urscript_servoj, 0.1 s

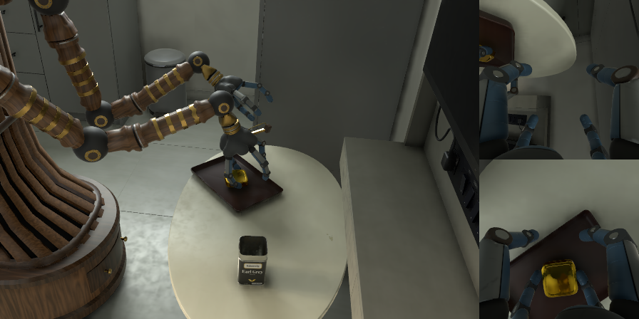R joints -44 34 20 76 -17 -87 148, 766 133 498, 37 6 -93, -53 -81 -26, 114, tips 0 -66 179, 66 0 179, 0 68 179, -67 0 179. L joints 12 8 12 113 32 -76 -80, 747 361 597, 79 -23 -57, -19 79 -58, 146, tips 0 83 179, 82 0 179, 0 -83 179, -83 0 179. Torso joints 44. Camera 871 -1165 1425, -9 82 -56, 99 13 3
servoj([-0.7661, 0.5899, 0.3452, 1.3343, -0.2886, -1.5146, 2.5874]) # right
rq_move(106) # right
set_thumb([0.000, -0.066, 0.179]) # right
set_index([0.066, 0.000, 0.179]) # right
set_middle([0.000, 0.068, 0.179]) # right
set_ring([-0.067, 0.000, 0.179]) # right
servoj([0.2120, 0.1443, 0.2012, 1.9711, 0.5534, -1.3309, -1.3962]) # left
rq_move(64) # left
set_thumb([0.000, 0.083, 0.179]) # left
set_index([0.082, 0.000, 0.179]) # left
set_middle([0.000, -0.083, 0.179]) # left
set_ring([-0.083, 0.000, 0.179]) # left
set_torso([0.044])

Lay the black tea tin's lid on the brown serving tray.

servoj([-0.7668, 0.5860, 0.3464, 1.3226, -0.2853, -1.4962, 2.5906]) # right
rq_move(124) # right
set_thumb([0.000, -0.072, 0.179]) # right
set_index([0.072, 0.000, 0.179]) # right
set_middle([-0.017, 0.045, 0.173]) # right
set_ring([-0.046, 0.019, 0.173]) # right
servoj([0.2116, 0.1442, 0.2009, 1.9711, 0.5524, -1.3304, -1.3960]) # left
set_index([0.083, 0.000, 0.179]) # left
